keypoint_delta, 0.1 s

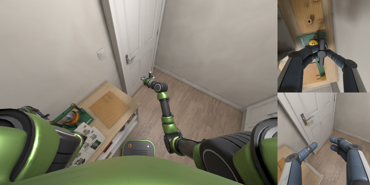R 80 630 556, 0 49 87, 100 -1 1, 33, tips 0 -26 145, 12 24 147, -12 25 146. L -743 709 216, -11 99 6, -60 -12 79, 15, tips 0 14 145, 12 -18 146, -12 -18 146. Base. Head 2 58. Camera 1009, 0 85 53, 100 0 0

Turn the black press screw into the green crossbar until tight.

R501500500504500499495500499t500500500i500501500m500500500 L547486537526505484506499504t500489496i500509497m500511496 B500500500
